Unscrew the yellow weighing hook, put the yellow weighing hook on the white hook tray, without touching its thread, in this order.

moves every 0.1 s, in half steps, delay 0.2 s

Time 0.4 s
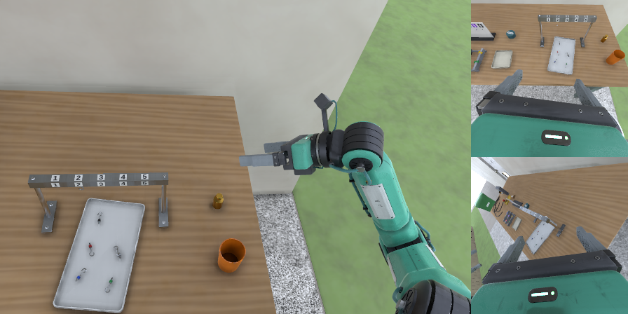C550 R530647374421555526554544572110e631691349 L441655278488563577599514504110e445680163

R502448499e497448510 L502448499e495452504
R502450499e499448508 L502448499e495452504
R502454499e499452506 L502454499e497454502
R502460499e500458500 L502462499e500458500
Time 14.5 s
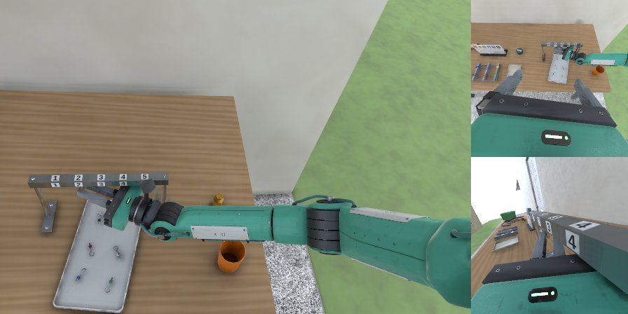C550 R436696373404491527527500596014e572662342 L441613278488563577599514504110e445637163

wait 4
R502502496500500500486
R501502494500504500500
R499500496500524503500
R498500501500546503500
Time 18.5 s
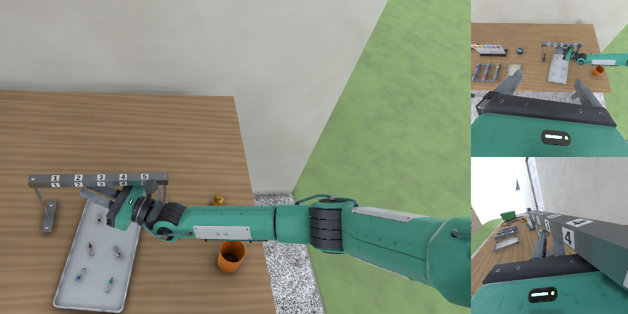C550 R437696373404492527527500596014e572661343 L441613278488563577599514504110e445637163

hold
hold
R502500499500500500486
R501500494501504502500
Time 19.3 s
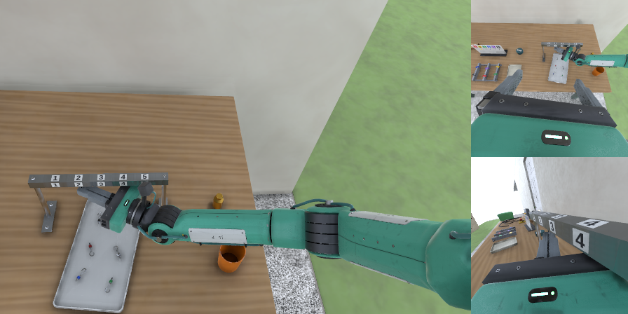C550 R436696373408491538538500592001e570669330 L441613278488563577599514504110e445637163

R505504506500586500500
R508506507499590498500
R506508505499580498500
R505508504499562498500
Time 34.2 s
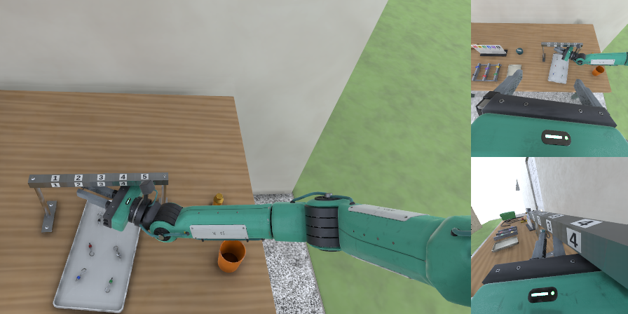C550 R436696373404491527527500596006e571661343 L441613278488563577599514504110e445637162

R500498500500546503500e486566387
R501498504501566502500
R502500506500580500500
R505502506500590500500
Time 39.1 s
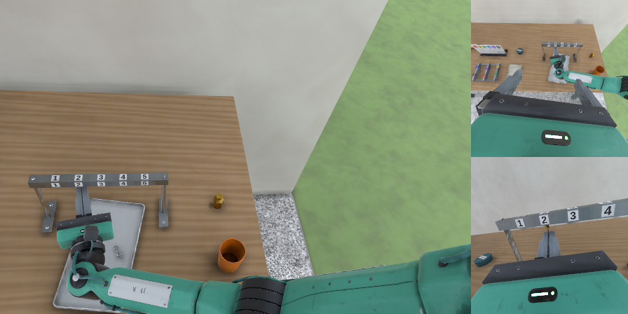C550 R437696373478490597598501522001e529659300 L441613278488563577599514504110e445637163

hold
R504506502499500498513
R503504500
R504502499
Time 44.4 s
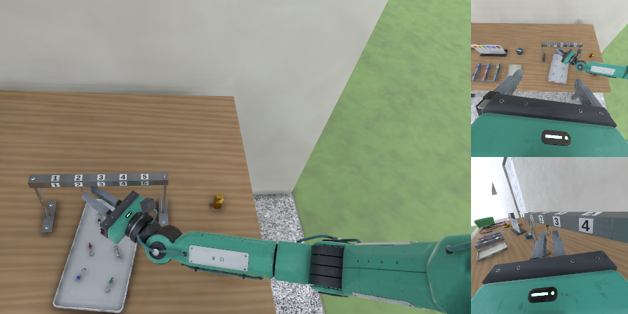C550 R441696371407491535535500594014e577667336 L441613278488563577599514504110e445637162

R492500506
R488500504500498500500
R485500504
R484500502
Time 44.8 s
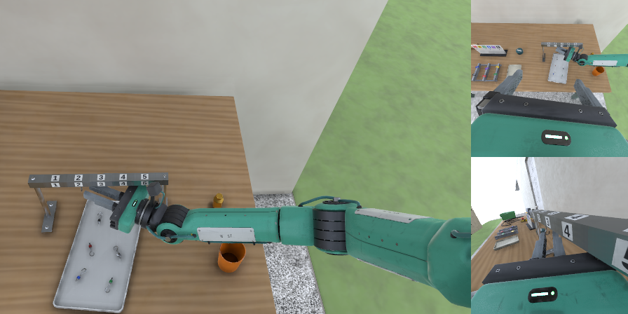C550 R439696373404491527527500596014e575662343 L441613278488563577599514504110e445637163

R487500500
hold
hold
hold
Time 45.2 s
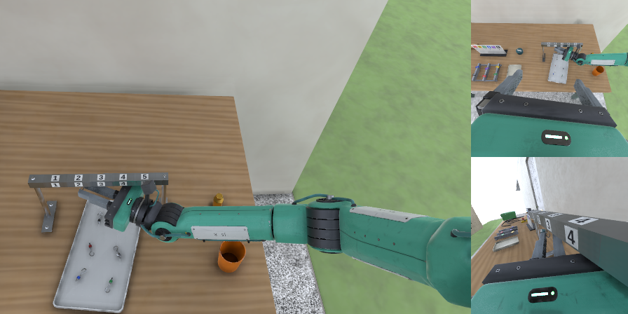C550 R436696373404491527527500596014e571661343 L441613278488563577599514504110e445637163

R500502497500500500486
R499500496500504500500
R500500500501524502500
R500498500501546502500
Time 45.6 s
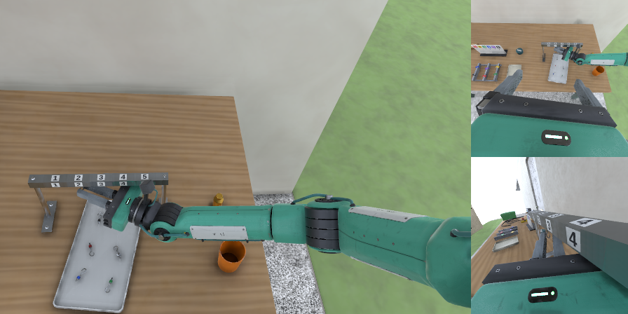C550 R436696372404491528528500596001e571662342 L441613278488563577599514504110e445637162

R501498504501566502500e454564349
R504500505501580502500e417538347
R505502506500590500500
R505504506499592498500
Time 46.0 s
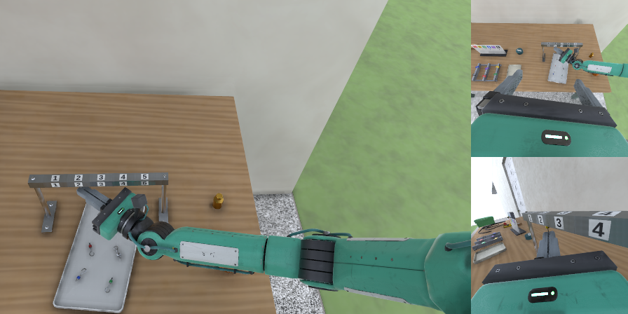C550 R436696373426490566567500575001e562673314 L441613278488563577599514504110e445637163

R505506504499578498500
R504506502500560500500
R503506500500534500500
R503506500499512498500
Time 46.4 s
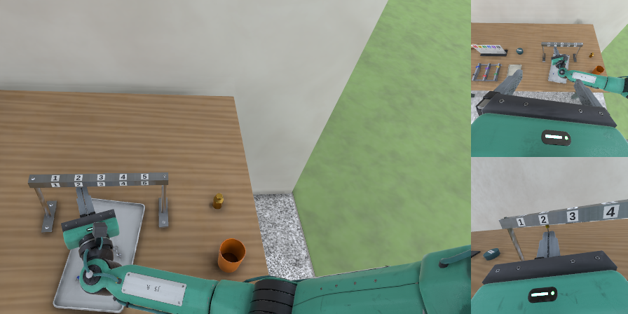C550 R437696373474490596596501526001e532662300 L441613278488563577599514504110e445637163

hold
R504506502
hold
R503506500499500498513
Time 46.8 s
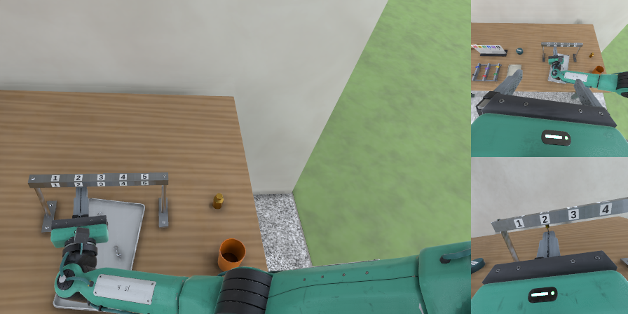C550 R437696373479491597598500521001e528658300 L441613278488563577599514504110e445637162

R504504499
R503502498
R505496491
R508498481500498500500
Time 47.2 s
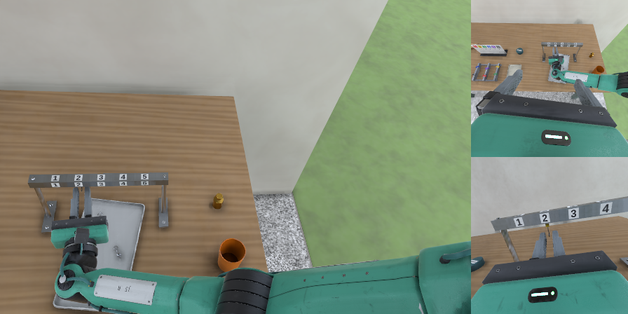C550 R437697373479491597598500521014e529659300 L441613278488563577599514504110e445637162

R510502480500482500500
R511502484501462502500
R518502497501438502500
R518496507501414502500
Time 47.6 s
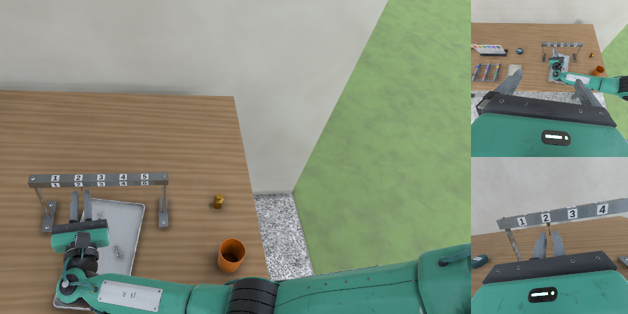C550 R438697370471492595596500529014e541668297 L441613278488563577599514504110e445637163

R517498509501404502500e663528619
R511500507503410500500e621482657
R506502508502422499500
R503504510500440497500
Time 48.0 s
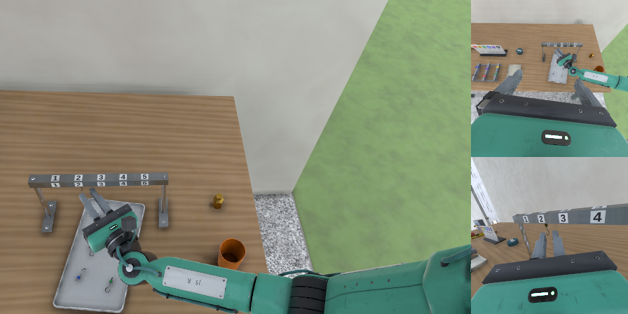C550 R441696370418490556556500583014e572674319 L442613278488563577599514504110e445637162

R501506512499460498500
R497502510499478498500
R492500509
R488502504
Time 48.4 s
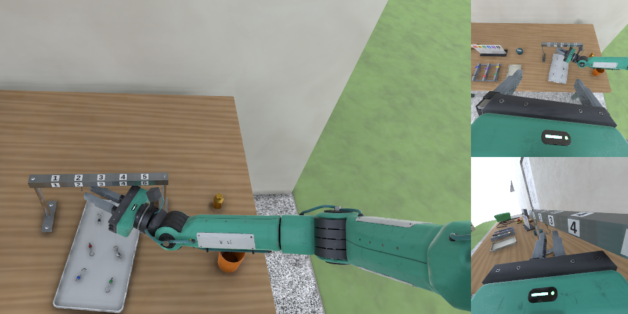C550 R440696372404491528528500596014e576662343 L441613278488563577599514504110e445637162

R487500503
R486500501
R486500498
hold
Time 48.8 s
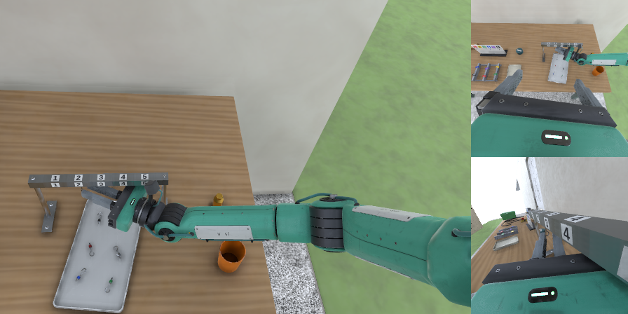C550 R438696373404492527527500596014e573661343 L441613278488563577599514504110e445637163

R498500501
hold
hold
R502502499500500500486
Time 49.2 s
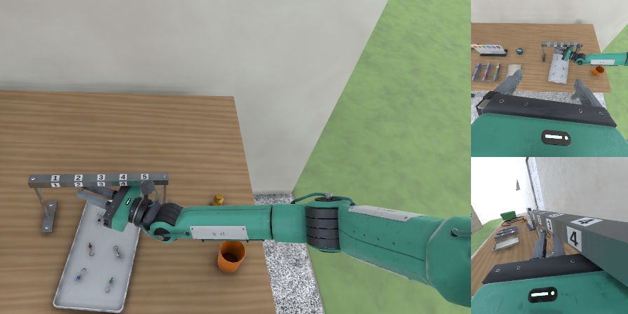C550 R436696373404491527527500596014e571661343 L441613278488563577599514504110e445637162

R499502496501504502500
R498500497501524502500
R500498500501546502500
R500498503500566500500
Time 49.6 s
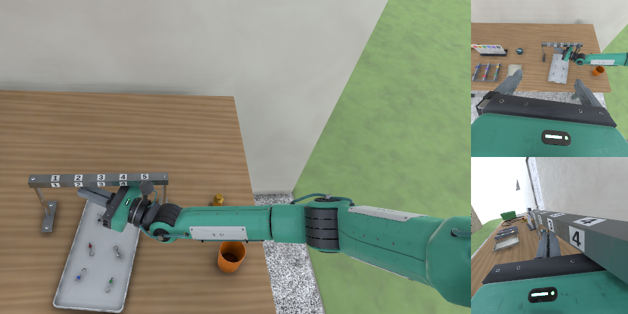C550 R436696373405491530530500595001e571664338 L441613278488563577599514504110e445637162

R502500506501580502500
R505502506500590500500
R505504506500592500500
R505506504500578500500
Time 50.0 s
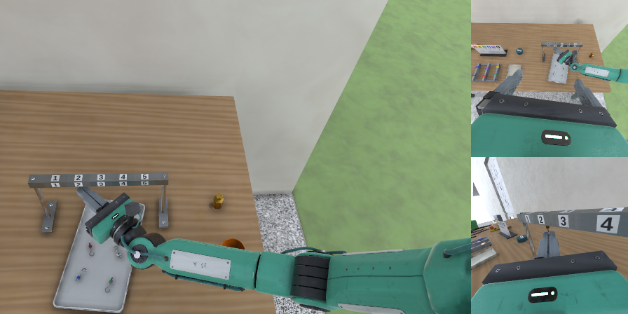C550 R436696373432491572573500569001e555673306 L441613278488563577599514504110e445637162

R504506502499560498500
R504506499499534498500
hold
R504506502499502498500
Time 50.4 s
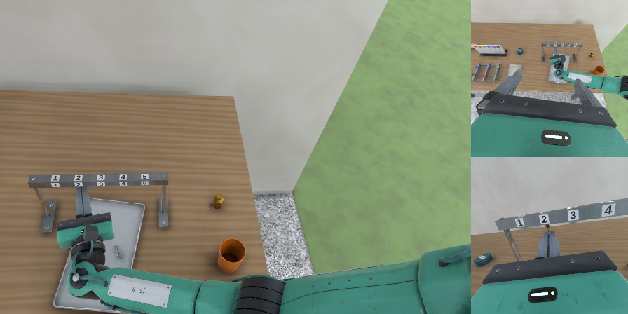C550 R437696373478490597598500522001e529659300 L441613278488563577599514504110e445637163

hold
hold
R503504498498500501513
R504502495
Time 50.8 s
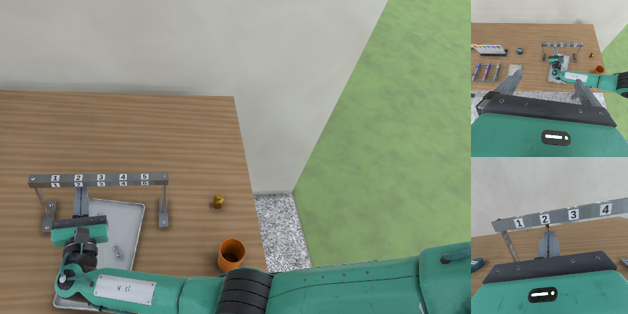C550 R437696373479491597598500521001e528658300 L441613277488563577599514504110e445637162

R505500486
R508498481500496500500
R511502481500478500500
R512502486500458500500
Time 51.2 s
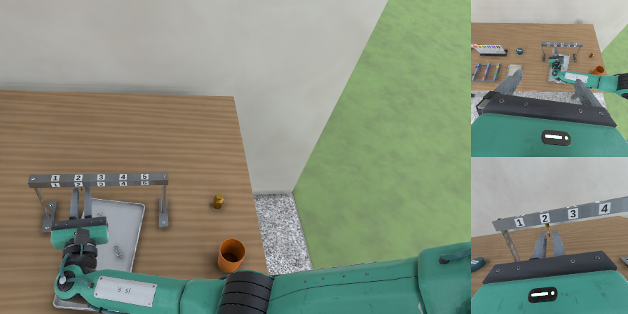C550 R437697371479491597598500521014e531661298 L441613278488563577599514504110e445637162

R516500498502432499500e651578522
R516496508503410500500e671558577
R516498511501408502500e655522625
R510500510500416500500e613478663
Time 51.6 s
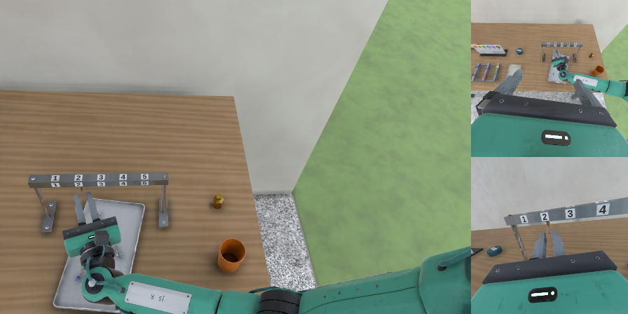C550 R440696370437491577578500563014e560676303 L441613278488563577599514504110e445637163

R505502509502426499500e574440680
R504504512502442499500e536428654
R503506513499460498500e508436608
R496504508499480498500e493462556
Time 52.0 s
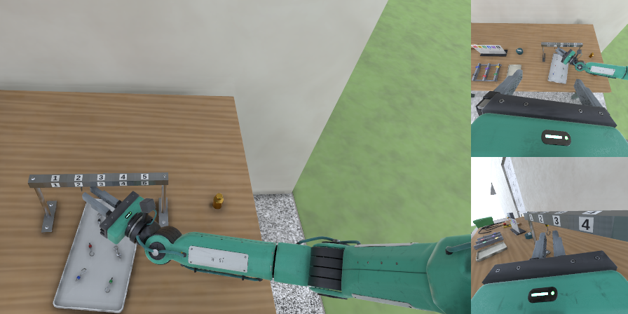C550 R441696371408490539539500592014e577667336 L441613278488563577599514504110e445637162

R492500506
R488500504
R485500504
R486500501
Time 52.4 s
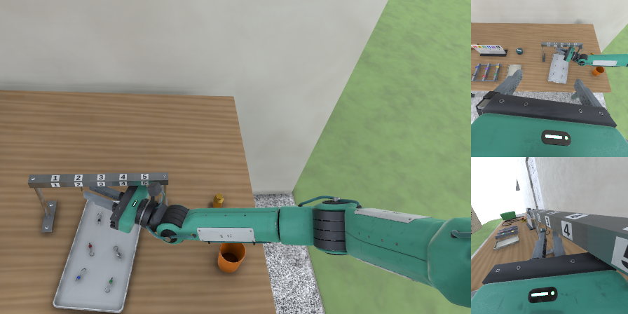C550 R439696373404491527527500596014e575662343 L441613278488563577599514504110e445637163

R487500500
hold
hold
hold
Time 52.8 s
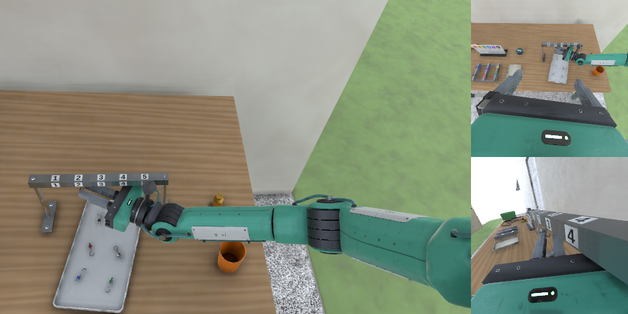C550 R436696373404491527527500596014e571661342 L441613278488563577599514504110e445637163

hold
R502502499500500500486
R500502497500504500500
R498500497501524502500
R500498500501546502500
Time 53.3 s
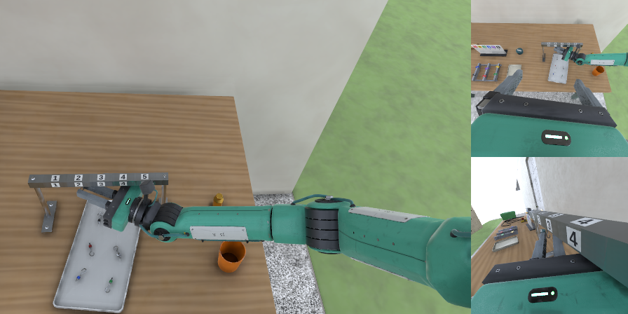C550 R436697372404491527527500596003e571662342 L441613278488563577599514504110e445637162

R501498502500566503500e453562351
R504500505501580502500
R505502506500588500500
R505504506500592500500
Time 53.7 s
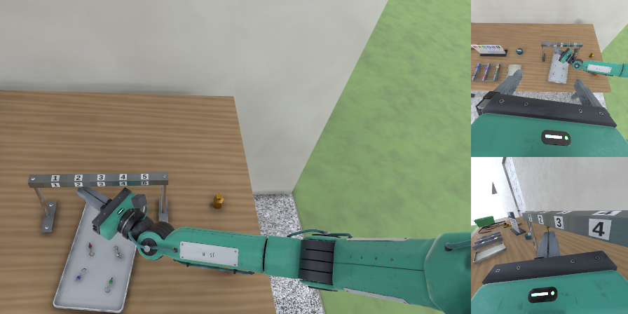C550 R436696373426491567567501574001e562673313 L441613278488563577599514504110e445637163

R505506504499580498500
R504506502499560498500
R504506499499534498500
hold
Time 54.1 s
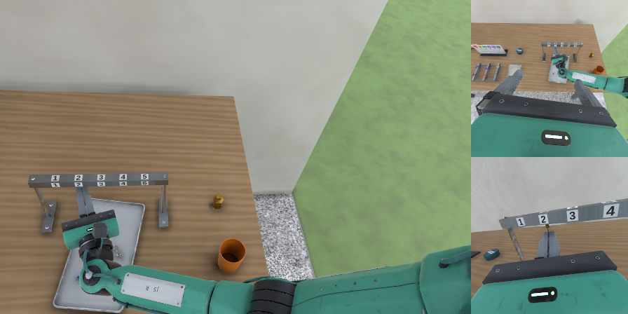C550 R437696373469491595595501531001e532662300 L441613278488563577599514504110e445637163

R503504500
hold
R503504500500500500513
hold
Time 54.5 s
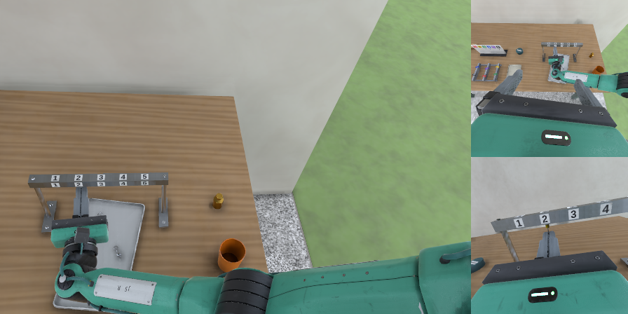C550 R437696373479491597598500521001e528658300 L441613278488563577599514504110e445637162

R503500498
R504496489
R508498481500498500500
R510502480500482500500
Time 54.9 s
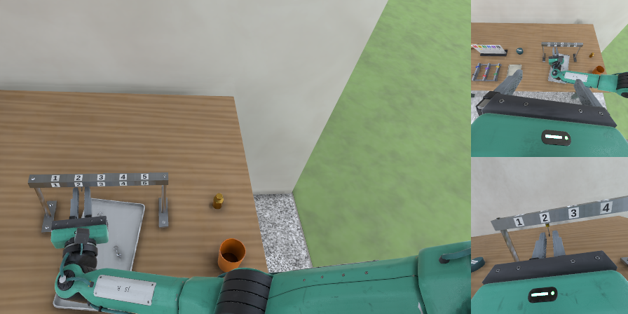C550 R437697372479491597598500521014e529659299 L441613278488563577599514504110e445637162

R512502483500462500500
R518502497500438500500
R518498507501414502500
R516498511503406500500
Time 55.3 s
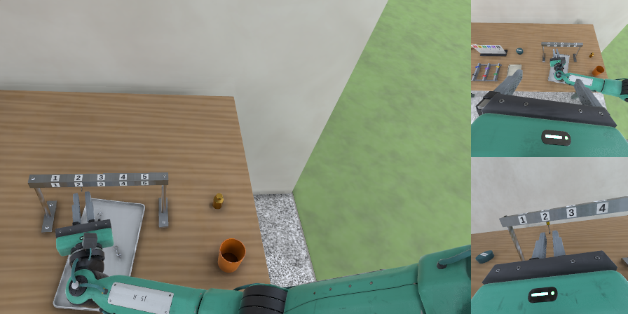C550 R438697369461492592592500539014e549672298 L441613278488563577599514504110e445637163

R510500510503412500500
R506502511500422500500
R504504512499438498500
R503506510500458497500
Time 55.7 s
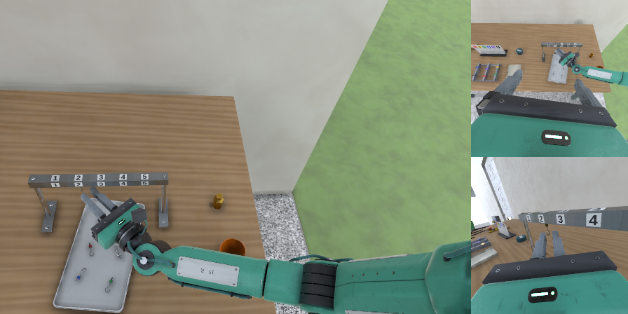C550 R441696371414490551551500586014e575670329 L442613278488563577599514504110e445637162

R497502510502478499500
R492500506
R488500504
R488502504
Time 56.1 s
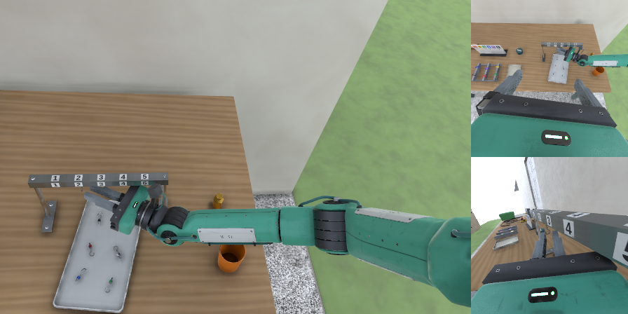C550 R440696372404491527527500596014e575661343 L441613278488563577599514504110e445637162

R486500501
R486500498
R492500499
R497500500
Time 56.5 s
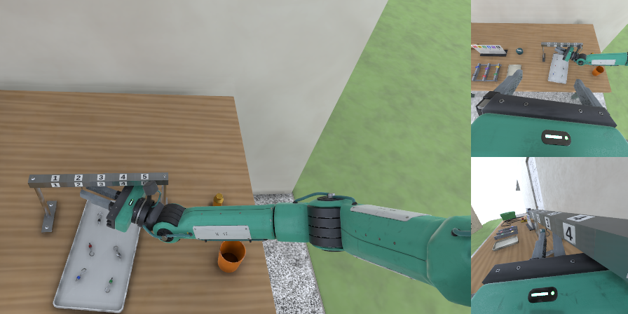C550 R437697373404491527527500596014e571661343 L441613278488563577599514504110e445637163

hold
hold
R503500500500500500486
hold
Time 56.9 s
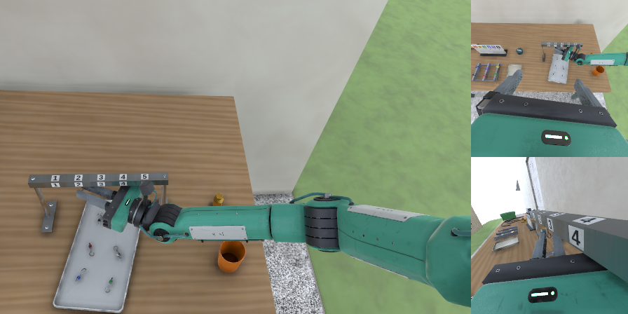C550 R436696373404491527527500596014e571661343 L441613278488563577599514504110e445637162

R501502502
hold
R500500500500506500500
R498500501500526500500e498544436
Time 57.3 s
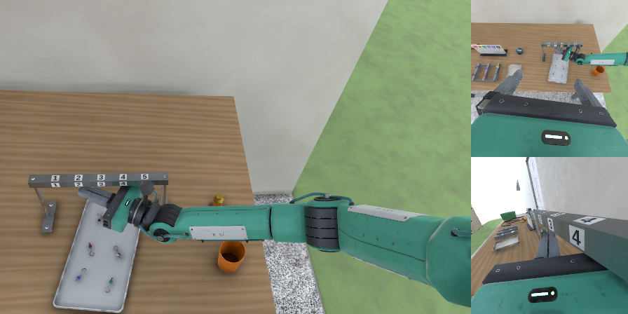C550 R436697372404491527527500596001e571661343 L441613278488563577599514504110e445637162

R498498501500548503500
R500498503500568503500
R502500506500580500500
R503502508500588500500
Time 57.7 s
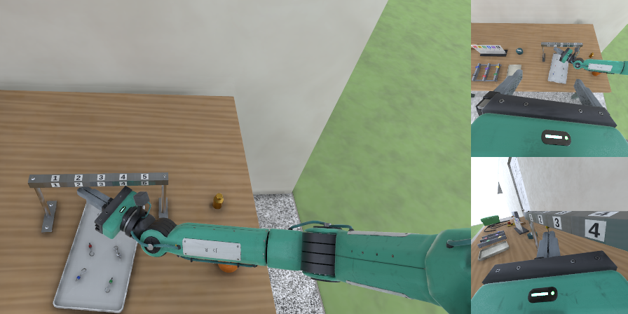C550 R436696373418490556556501583001e567672321 L442613278488563577599514504110e445637163

R505506506500592500500
R504506505499578498500
R504508502499556498500
R504506502499532498500
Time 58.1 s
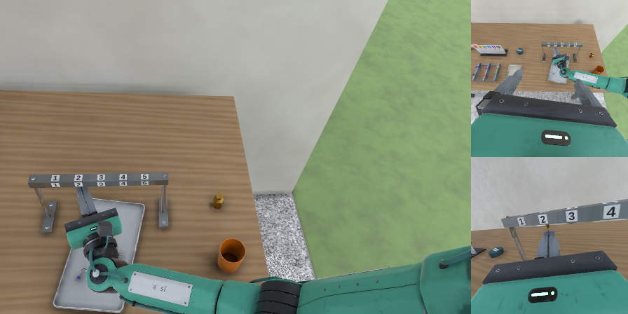C550 R437696373466491593594501535001e538666299 L441613277488563577599514504110e445637163

hold
hold
hold
R503504500499500498513
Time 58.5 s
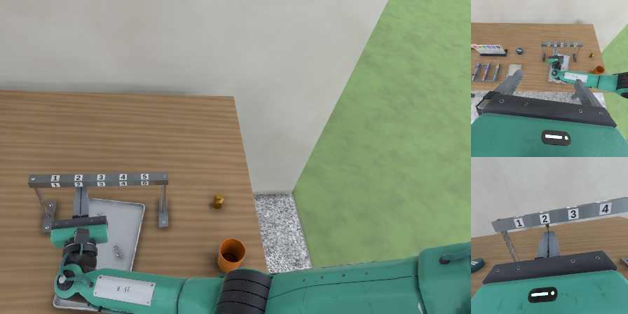C550 R437696373479491597598500521001e528658300 L441613278488563577599514504110e445637163

R502502496
R503498488
R507500479500496500500
R511502481500478500500
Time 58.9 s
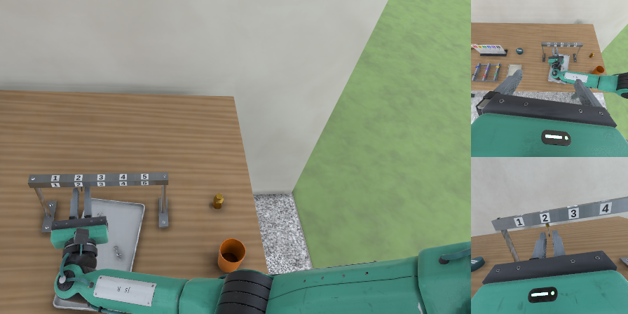C550 R437696372479491597598500521014e529659299 L441613278488563577599514504110e445637162

R515502486500456500500
R519500498501432502500
R518496507501410502500e671558577
R513498510501406502500e652520625
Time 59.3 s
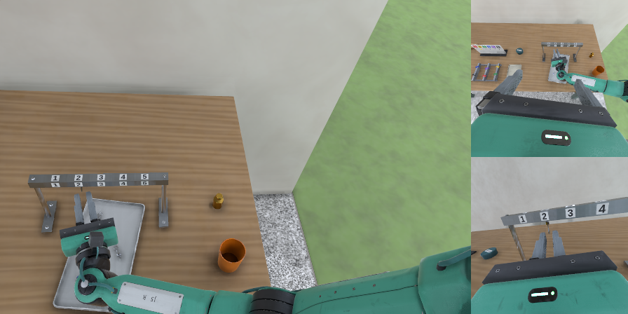C550 R439697369452491587588500548014e551673298 L441613278488563577599514504110e445637163

R509500508501412502500e615476669
R505502509502426499500
R504506512500444497500
R501506512500462497500
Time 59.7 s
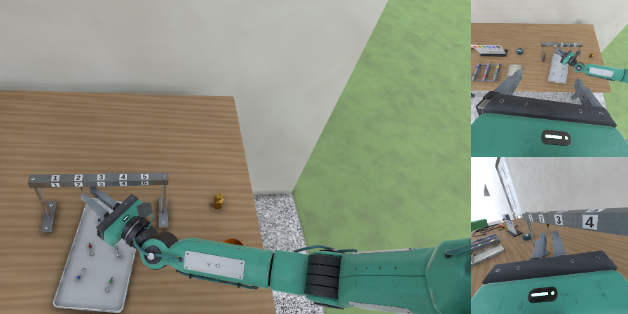C550 R441696371408490539539500592014e575671329 L441613278488563577599514504110e445637162

R496502508499480498500
R492500506
R488500504
R485500504
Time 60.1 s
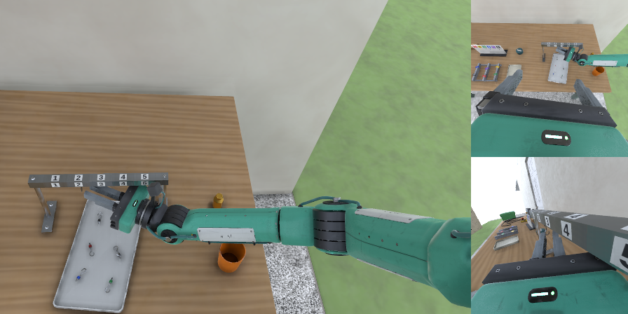C550 R440697373404491527527501596014e575662343 L441613278488563577599514504110e445637163

R484500499
R488502497
hold
hold
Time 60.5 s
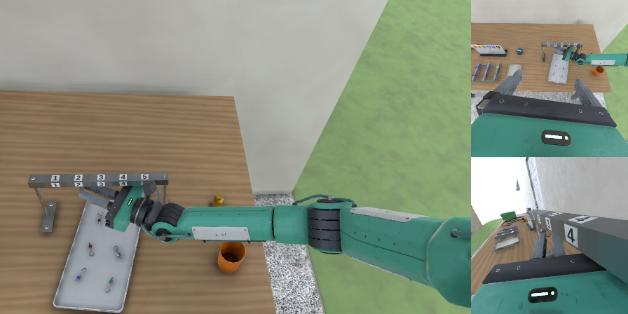C550 R436697373404491527527500596014e572661342 L441613278488563577599514504110e445637163

hold
R503500500500500500486
hold
R500500500
hold
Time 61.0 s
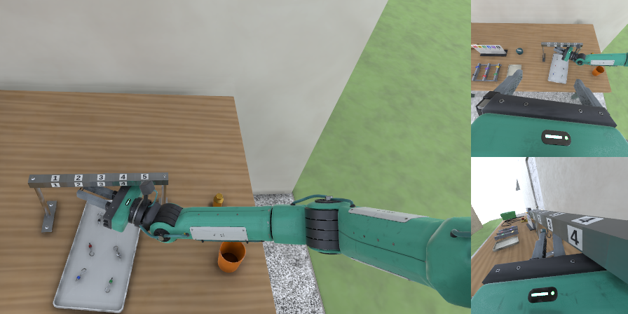C550 R436697372404492527527500596001e571661342 L441613278488563577599514504110e445637162

R500500500501502502500
R498498501501520502500
R498498501501542502500
R500498503501562502500
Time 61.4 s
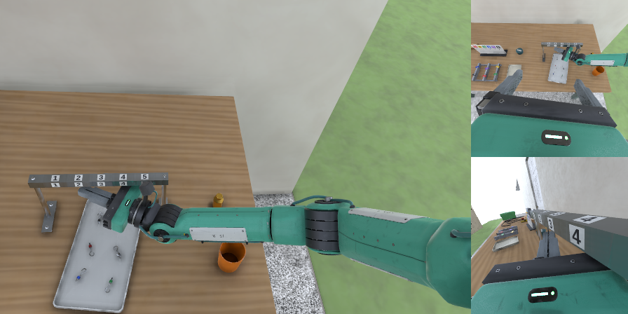C550 R436697372406491532532500595001e571664338 L441613278488563577599514504110e445637162

R501498504501578502500e424544346
R502500506500588500500
R503504508500592500500
R504506505500582500500
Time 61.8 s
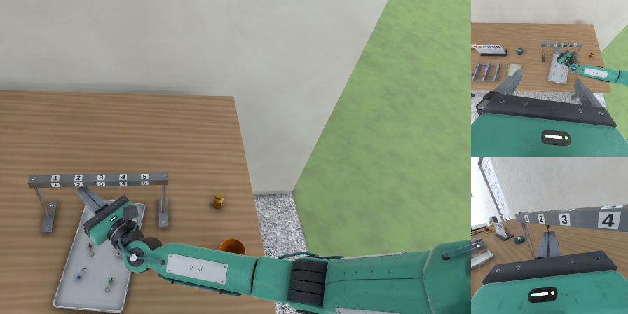C550 R436697373436491576576500565001e557673308 L441613278488563577599514504110e445637162

R502506503499564498500
R504506502499538498500
hold
R502506503499502498500
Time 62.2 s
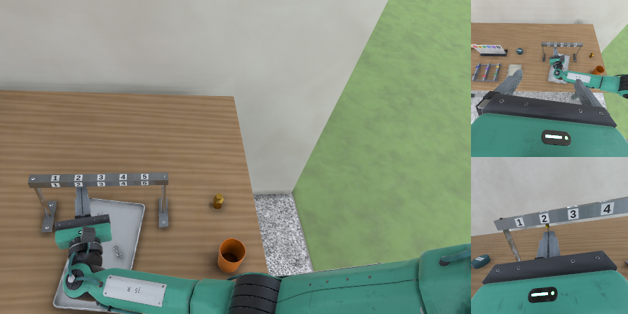C550 R437697373478490597597501522001e529659300 L441613278488563577599514504110e445637163

hold
hold
R501504502499500498513
R503504500
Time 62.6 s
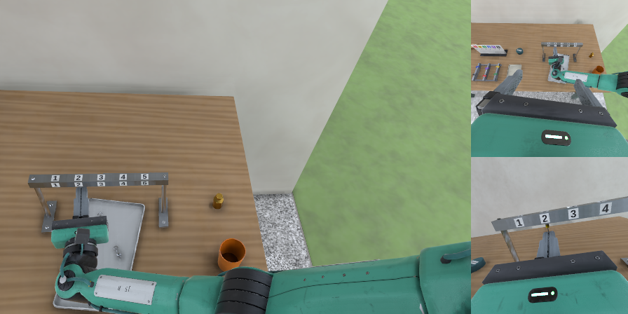C550 R437697373479490597598500521001e528658300 L441613278488563577599514504110e445637162

R504500495
R507498487
R510500480500496500500
R511502481498478501500
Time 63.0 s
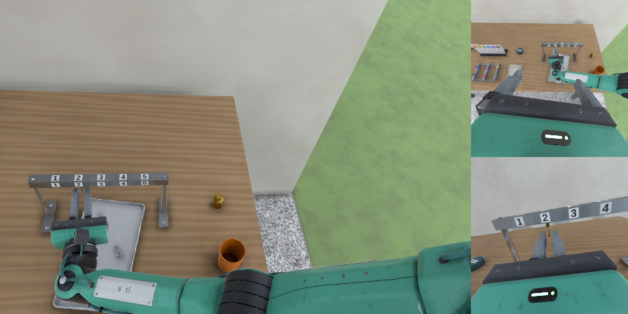C550 R437697371479491597598500522014e529660299 L441613278488563577599514504110e445637162

R512502486500458500500
R516500498501434502500
R516496508501412502500
R516498511503406500500e655520628
